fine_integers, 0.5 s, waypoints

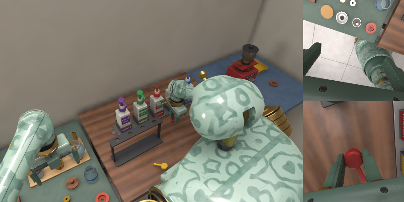R 469 -235 87, 1 0 -100, 99 -13 1, 30. L 388 339 329, 0 0 -100, -1 -100 0, 110. Base. Camera -65 345 993, 55 -44 -71, -61 -79 2
46950,-23462,8663,23601,20642,150,2995,38816,33906,32862,31384,-116,-47,11000,0,0,0

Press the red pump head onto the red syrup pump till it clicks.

52583,-23478,18165,30440,7783,-11,2190,38822,33908,32854,31385,-118,-49,11000,-3,0,-1
